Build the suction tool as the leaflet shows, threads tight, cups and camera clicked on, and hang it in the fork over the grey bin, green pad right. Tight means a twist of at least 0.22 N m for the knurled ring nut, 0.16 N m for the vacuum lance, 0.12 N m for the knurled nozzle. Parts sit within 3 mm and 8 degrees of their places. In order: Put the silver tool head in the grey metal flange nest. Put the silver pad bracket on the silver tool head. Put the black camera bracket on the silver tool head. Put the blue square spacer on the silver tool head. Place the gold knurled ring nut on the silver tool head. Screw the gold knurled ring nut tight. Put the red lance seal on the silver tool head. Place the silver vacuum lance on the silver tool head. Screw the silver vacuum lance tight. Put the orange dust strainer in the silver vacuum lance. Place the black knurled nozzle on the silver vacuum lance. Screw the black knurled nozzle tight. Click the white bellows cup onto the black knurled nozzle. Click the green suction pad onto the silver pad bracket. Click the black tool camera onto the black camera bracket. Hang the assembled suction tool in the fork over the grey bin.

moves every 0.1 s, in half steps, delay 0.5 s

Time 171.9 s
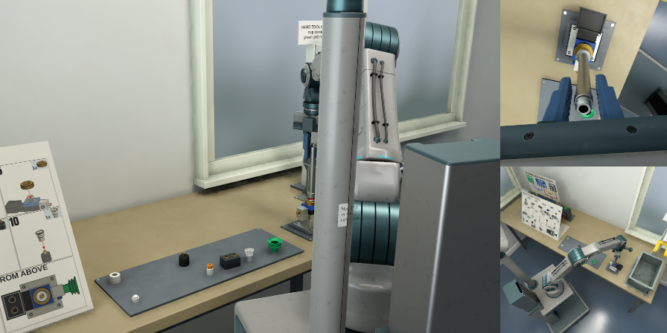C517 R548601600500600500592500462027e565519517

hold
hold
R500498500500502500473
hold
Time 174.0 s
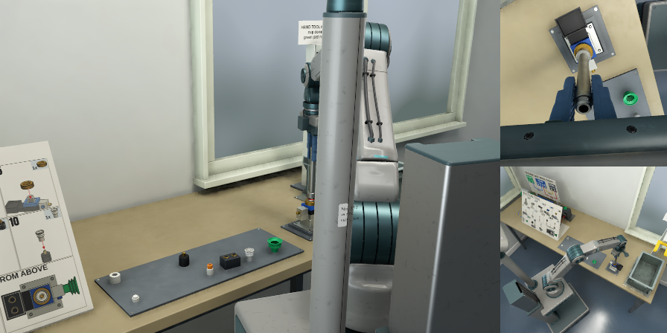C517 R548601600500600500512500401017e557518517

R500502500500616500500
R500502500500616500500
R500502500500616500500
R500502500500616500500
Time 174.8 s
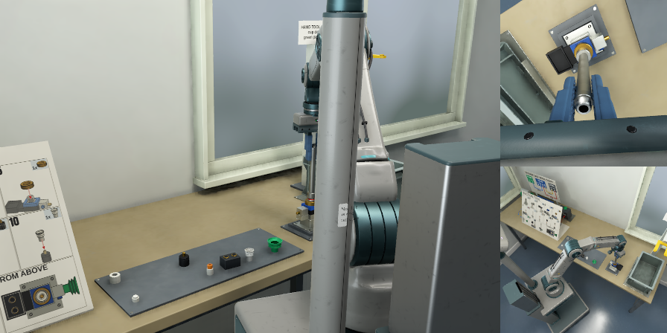C517 R548602600500600500400500491017e547518516

R500502500500616498500
R500502500500616500500
R500502500500616500500
R500502500500616500500
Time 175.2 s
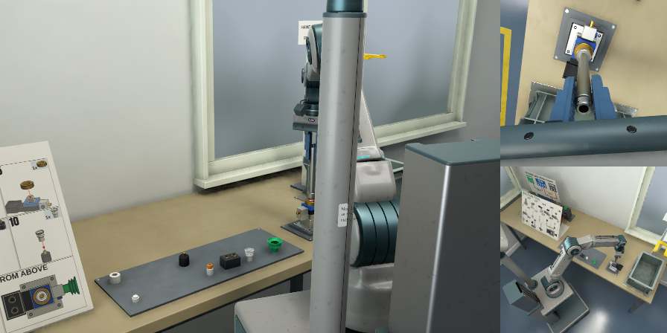C517 R548602600500600500425500566017e542519516

R500502500500616500500
R500502500502616500500
R500502500500616498500e463514501
R500502500500616498500
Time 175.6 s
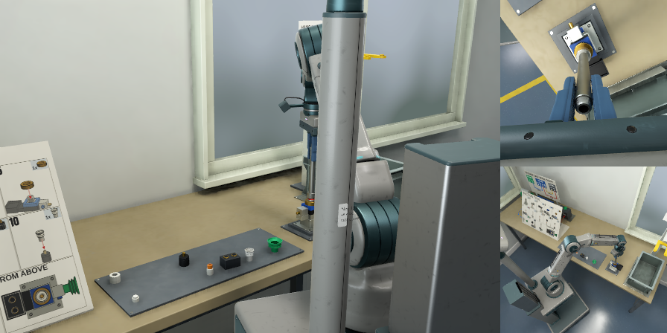C517 R548602600500600500495500600017e537520516

R500502500500616498500
R500502500502608499500
R500502500500596498500
R500502500500568500500
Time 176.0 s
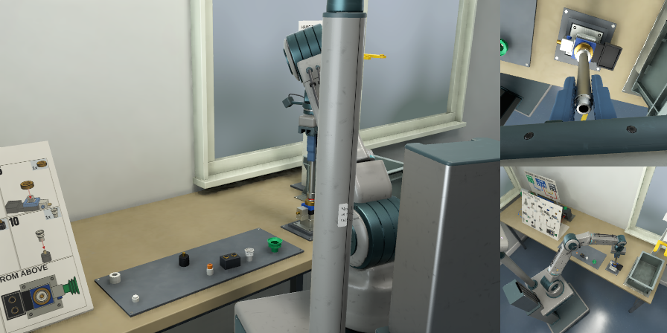C517 R548602600500600500568500573017e531523516

R500502500500536500500
hold
hold
hold
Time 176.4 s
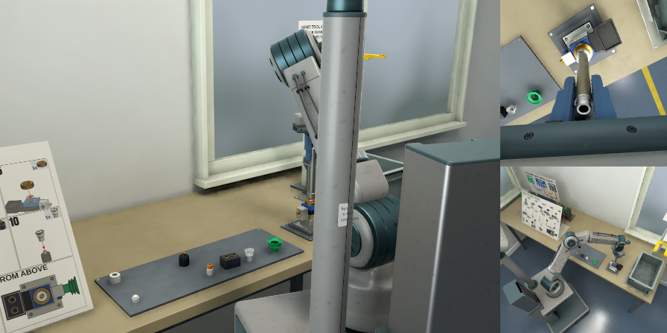C517 R548602600501600500600499506017e525526517

R500502500500498500514
R500502500500498500510
R500500500
hold
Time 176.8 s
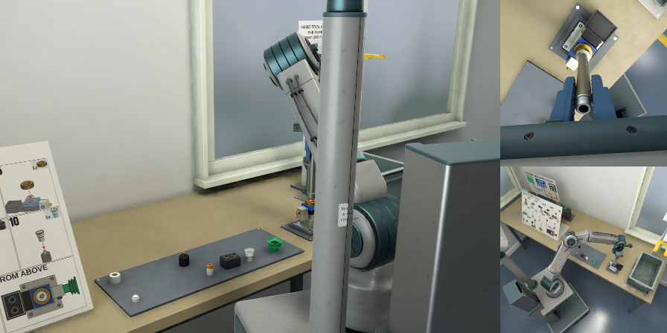C517 R548602600500600500598499482017e524526517

R500498500500484500500
R500500500500454500500
R502500500500422500500
R502500500500400500500
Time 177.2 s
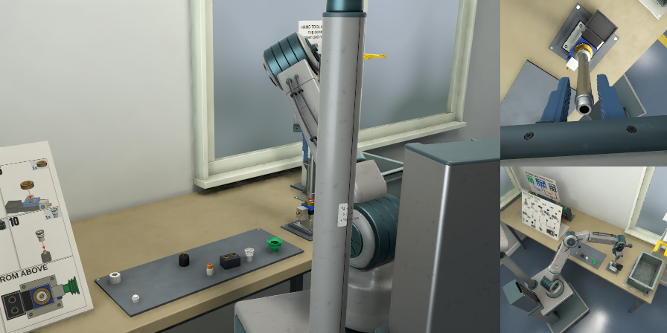C517 R548602600500600500598500483027e524526517

R502498500500390500500
R500498500500384500500
R498498500500384500500
R500500500498384500500
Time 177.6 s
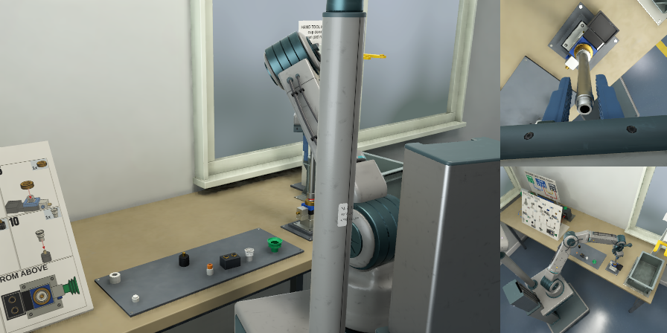C517 R548602600500600500600500503027e526525517

R500500500498384500500
R500498500500384500500
R500498498500384502500
R500498500500384500500
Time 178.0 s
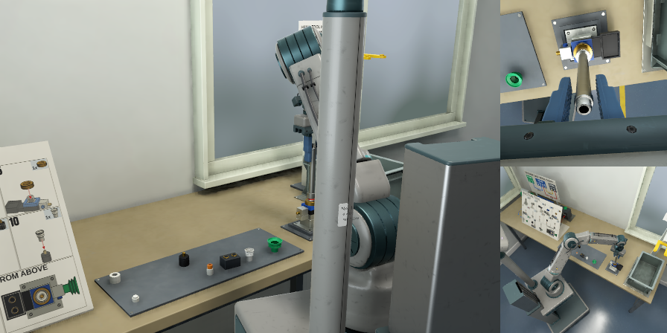C517 R548602600501600500570499571027e532522516

R500500500498384500500
R500500500498384500500
R500500500498384500500
R502500500500386500500
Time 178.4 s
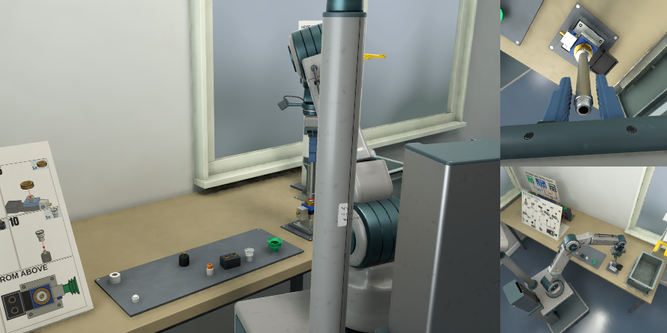C517 R548602600501600500498500600027e538520516

R500500500500386500500
R500500500500384500500
R500500500498384500500
R500500500498384500500
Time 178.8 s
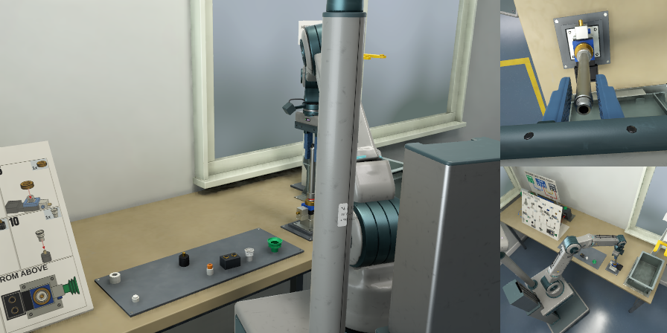C517 R548602600501600500427501568027e543519516

R500500500498384500500
R500500500500384502500
R500500500500384502500
R500500500500384500500
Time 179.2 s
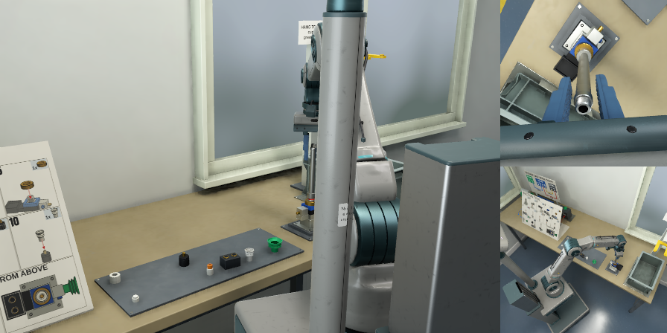C517 R548602600501600500400501495027e548518516

R500500498500384500500
R500500498500384500500
R502500500500384500500e518502502
R500500500500384500500
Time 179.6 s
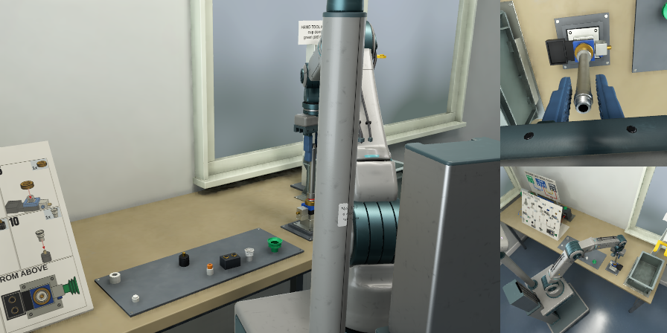C517 R548602600500600500434500425027e554518516

R498500500500384500500
R500500498500384500500
R500500500500384500500
R500500500500384500500
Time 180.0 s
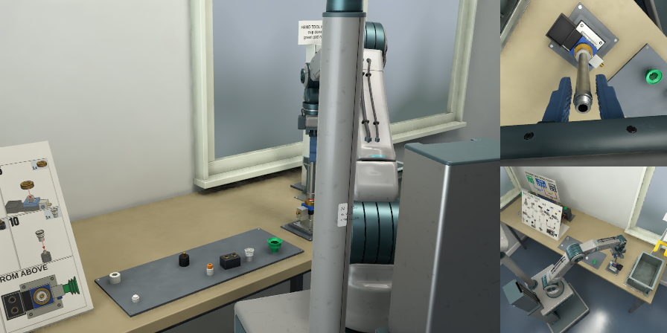C517 R548602600500600500508500400027e558518517

R500500500500392500500
R502500500500404500500
R500500500500432500500
R500500500500466500500
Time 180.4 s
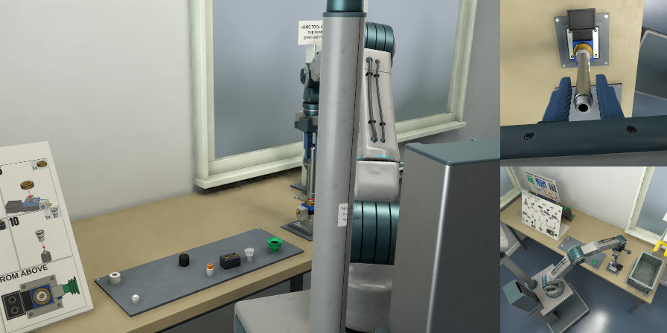C517 R548602600500600500577500436027e563519517

hold
hold
hold
R500500500500500500473
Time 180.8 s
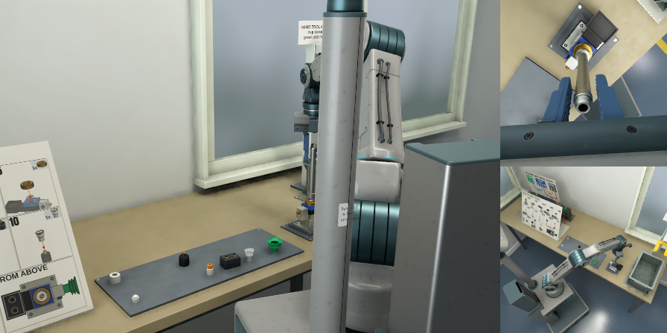C517 R548602600501600500600499502027e567520518

hold
hold
hold
R500500500500516500500
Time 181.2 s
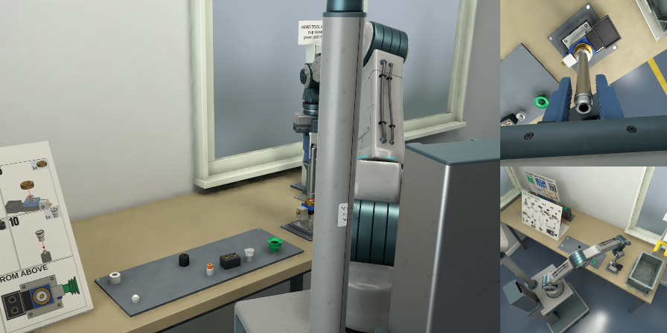C517 R548602600501600500599499511027e568520518

R500500500500546500500
R500502500500578500500
R500502500500600500500
R500502502500612500500
R500502502500614500500
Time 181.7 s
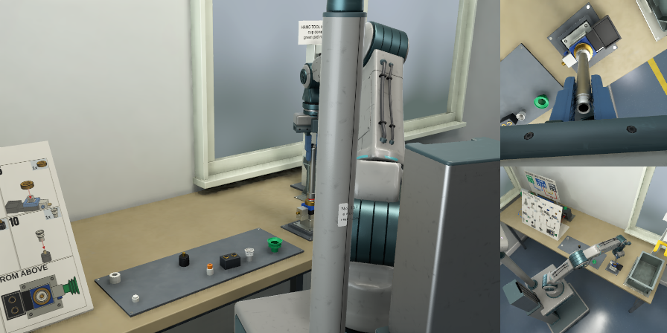C517 R548602600501600500599499510017e567520518

R500502500500616500500
R500502500500616500500
R500502500500616498500
R502502500500614498500
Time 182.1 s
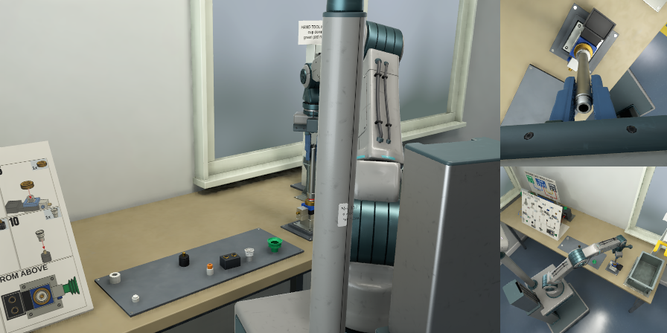C517 R548602600500600500590500456017e563519517

R502502500500616500500
R500502500500616500500
R500502500500616500500
R500502500500614500500
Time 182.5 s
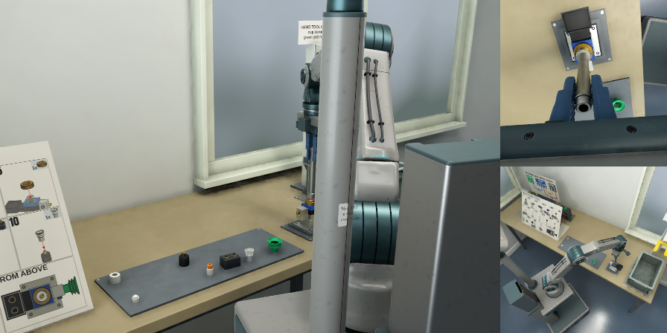C517 R548602600500600500531500405017e558518517

R500502500500616500500
R500502500500616498500
R500502500500616498500
R500502500502614499500
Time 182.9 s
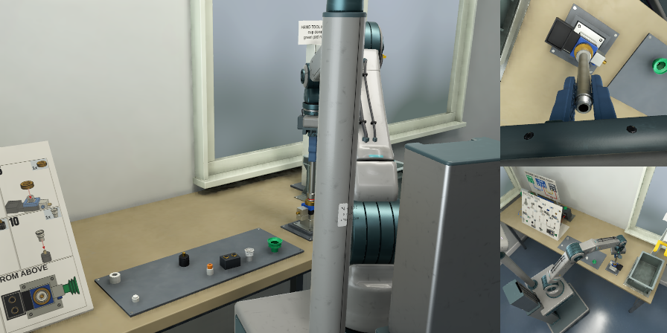C517 R548602600500600500454500411017e553518516

R500502500502616500500
R500502498502616500500
R500502500500616500500
R500502500500616500500
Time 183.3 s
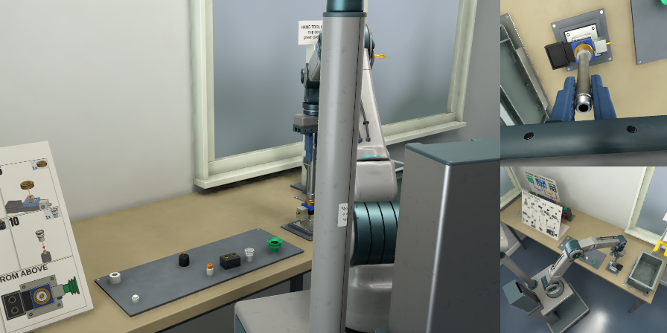C517 R548602600501600500404500471017e548518516

R500502500500616500500
R500502500502614499500
R500502500502614499500
R498502500500616500500
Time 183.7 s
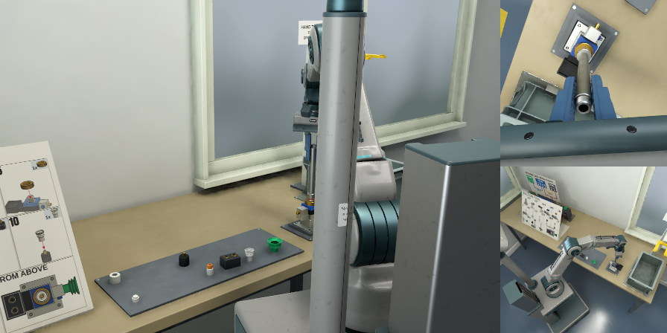C517 R548602600500600500408500539017e544519516

R498502500500616500500
R498502500502616500500
R500502500502616500500
R500502500502616500500
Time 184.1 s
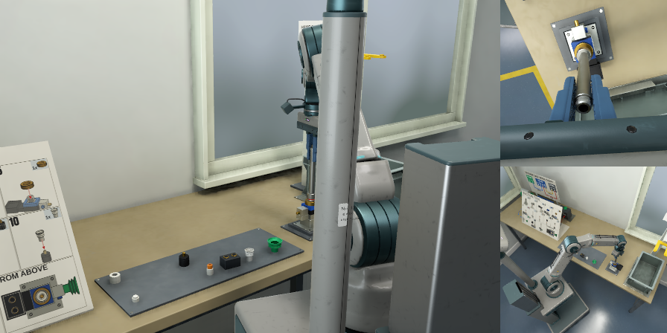C517 R548602600501600500473500596017e538520516

R500500500500616500500
R500500500500616498500e462520505
R500500500500608498500
R500500500500596498500
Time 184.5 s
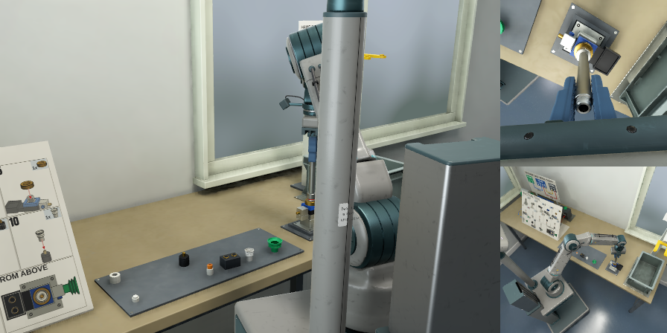C517 R548602600501600500550500587017e532522516

R500500500502570500500
R500500500502536500500
hold
hold
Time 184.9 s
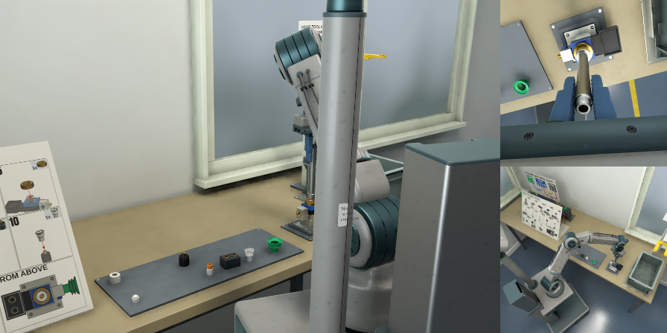C517 R548602600500600499597500525018e526525517

hold
R500500500498500500515
R500500500498500500510
hold
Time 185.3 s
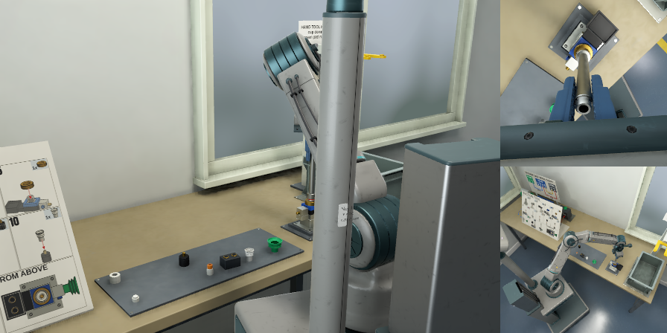C517 R548602600500600500599500485017e523526517

hold
hold
hold
R500486500500496500500
R500468500500492500500
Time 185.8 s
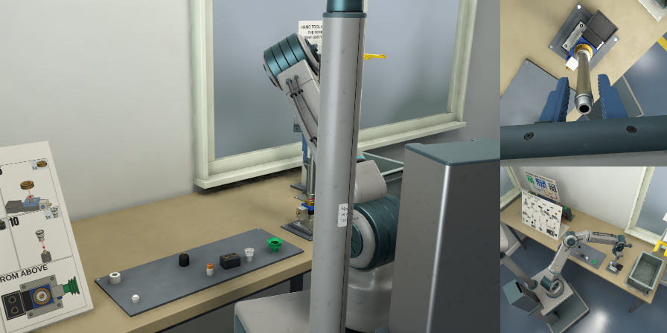C517 R548602600500600499599499485027e523527518

R500442500502484500500
R499428498502480500500
R491436487499478504500
R479458476498476508500
R463488458499468514500
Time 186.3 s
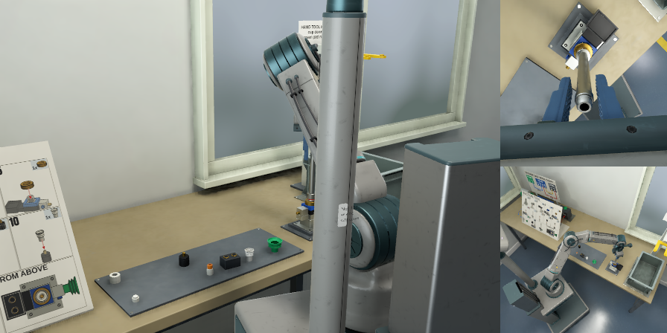C517 R548599600501600499599499488027e524526517

R450506443500460518500
R440522432501454523500
R438530432504452526500
R437538429506450526500
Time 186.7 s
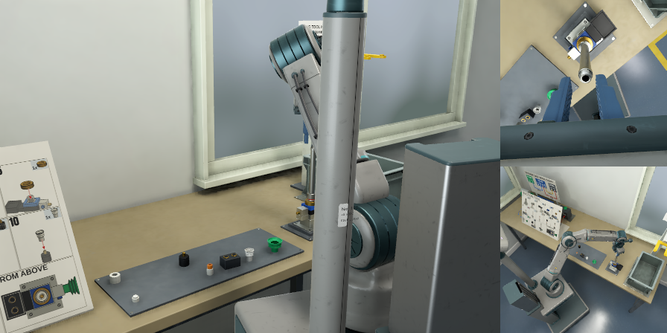C517 R546588598498600499600502503027e527521513

R437540429506450526500
R437544429508452525500
R436546431510452525500
R437546429514452526500
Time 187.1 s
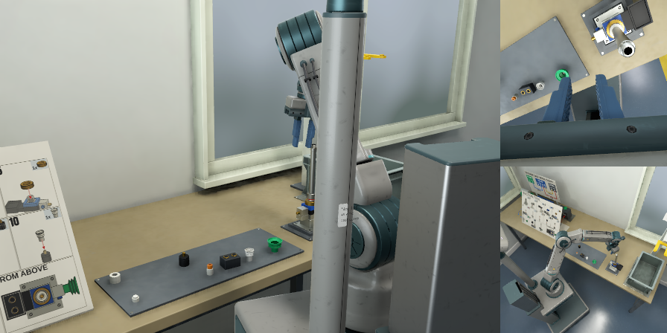C517 R535591586484599498593516532027e530513503

R437548429516454527500
R437550429516456527500
R437552429518456527500
R436552431520456528500
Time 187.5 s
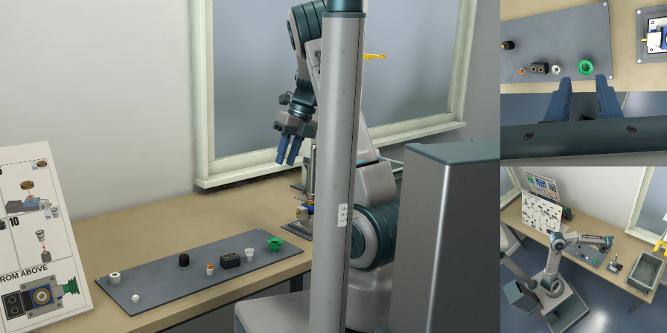C517 R522600571468595496573528562027e534508494

R436554431522456528500
R437556429524458528500
R435560429526458529500e484512523
R435560431528462527500
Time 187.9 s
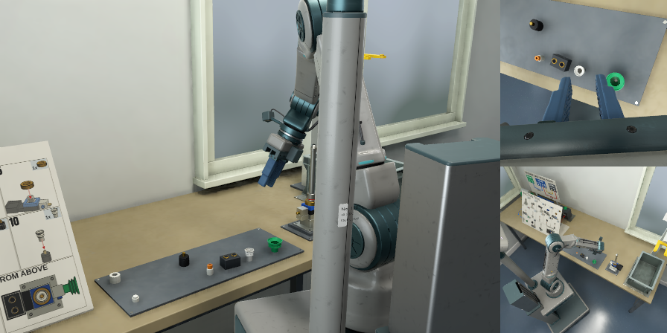C517 R510610557453588494544530585027e537505491

R436562435528464527500
R446556444523470522500
R455550456519476517500
R470536472514486512500
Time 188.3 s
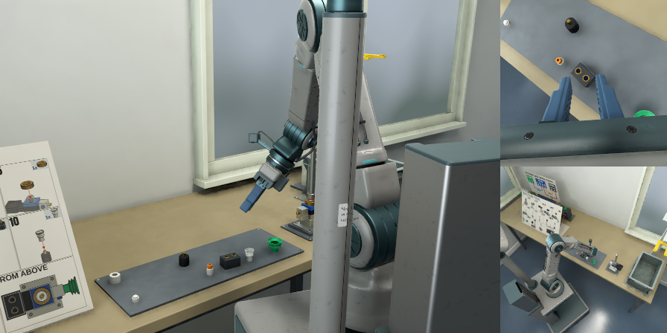C517 R497621543439579491512520597027e537507493

R481526485
R493512496503498503500
hold
hold
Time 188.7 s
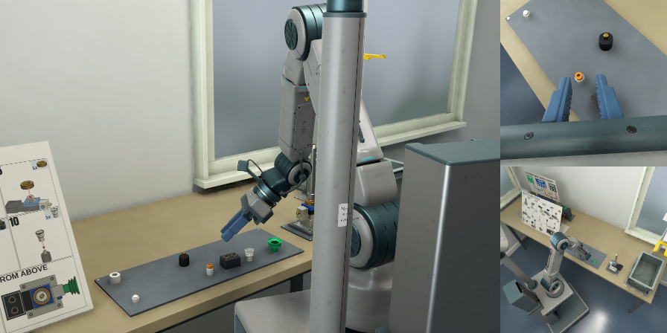C517 R485632532429570490490504599027e531512501

hold
hold
R492508498
R484520496
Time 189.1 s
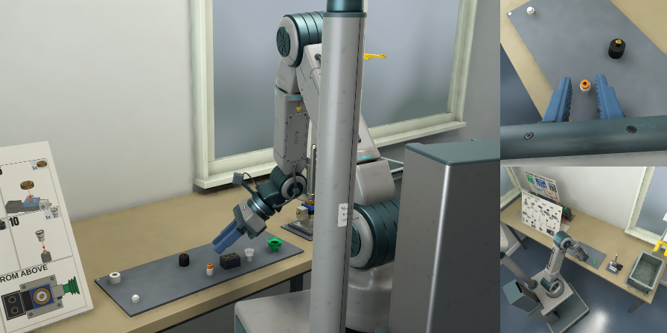C517 R483636530427568490487500599027e529514504

R474538496
R472548497
R480544497
R494530499
R500514498
hold
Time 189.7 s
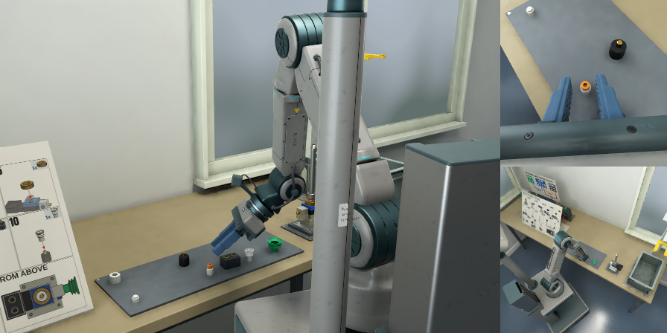C517 R481639529428568490487500599027e527517507

R500500500
hold
R502500500500498500494
R500500500
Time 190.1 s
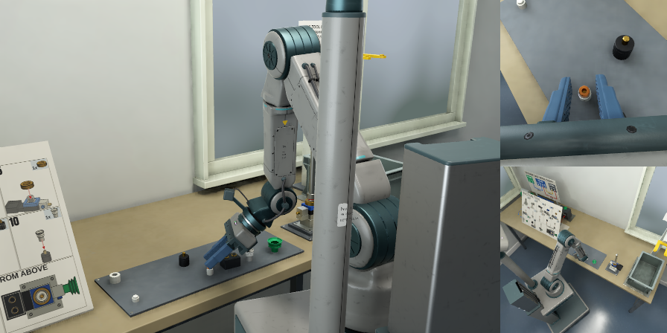C517 R478646529427568490487500599027e523522512

R500500500500500500494
hold
R500500500500500500494
R500500500
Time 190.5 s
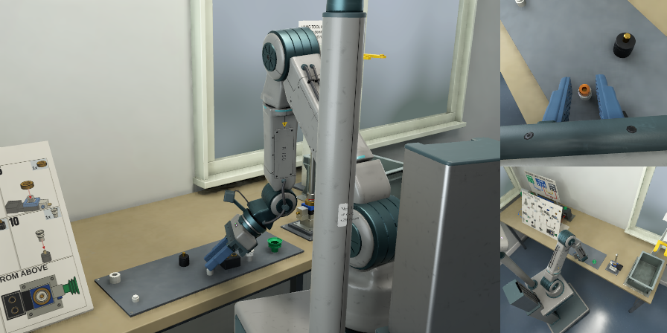C517 R478646529427568490487500599027e523522512

R500500500500500500496
hold
hold
hold
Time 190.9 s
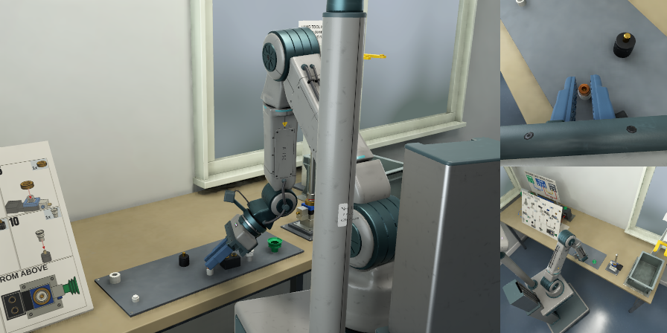C517 R478646529428568490486500599012e523522512

R500494500
R500488500
R500478500
R502468500
R507454506498504500500
R518442512499508498500
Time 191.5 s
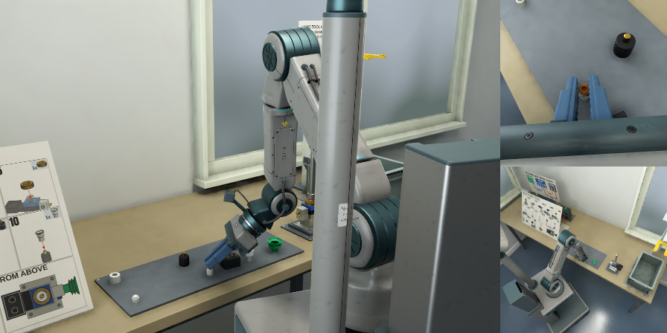C517 R478646529428568490486500599012e523522511

R537432527498516491500
R554424542497524487500
R566422551497532487500
R571428556497536487500
